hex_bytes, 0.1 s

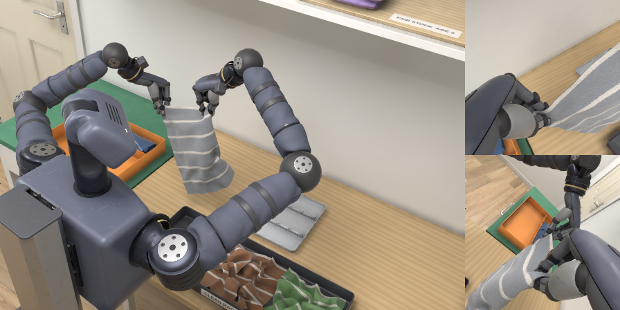R -38 800 1188, -4 99 9, -87 -8 48, 0, tips 13 37 125, 17 50 125, 6 45 63, -10 43 55, -22 42 50. L -167 876 1295, 23 91 -34, -71 -8 -70, 0, tips 15 -47 124, 22 -55 127, 4 -48 124, -12 -47 122, -28 -49 109. Camera 1183, 3 62 78, 100 -5 0

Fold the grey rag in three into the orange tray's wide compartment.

7F881783681E7E8813FFF8008008008008008008008008008008008008008008007D48047C584E7737C4FEF800800800800800800800800800800800800800800800
